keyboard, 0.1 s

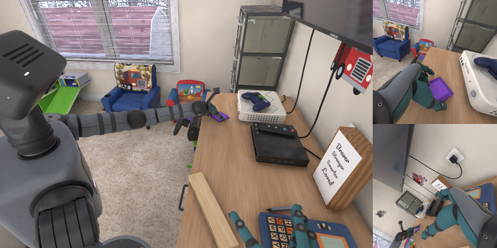R 141 344 182, -4 0 100, 100 -7 4, 96, tips 15 -12 123, 21 106 124, 4 106 125, -13 107 122, -28 104 102. L 153 520 814, 69 69 23, 30 1 -95, 58, tips 15 3 125, 15 -96 126, 6 -44 74, -10 -40 66, -21 -39 60. Camera 548, -1 58 81, 100 2 0

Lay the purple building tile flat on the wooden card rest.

L> a1 f3
